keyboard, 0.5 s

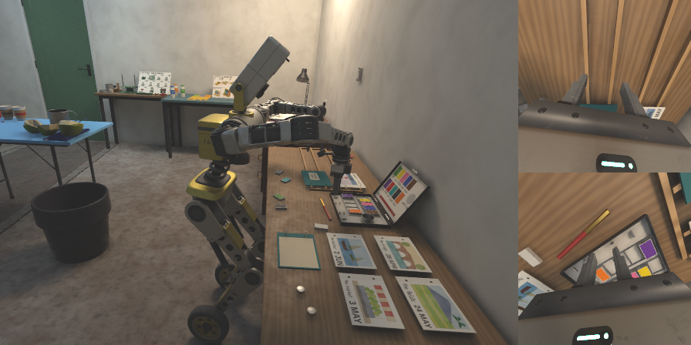R 334 517 1114, 1 100 0, 42 0 91, 30. L 321 499 1575, 1 100 0, 98 -1 -20, 60. Base. Camera 596, 2 38 93, 100 -4 0

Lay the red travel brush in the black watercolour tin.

R> a22 f9 s20 e39
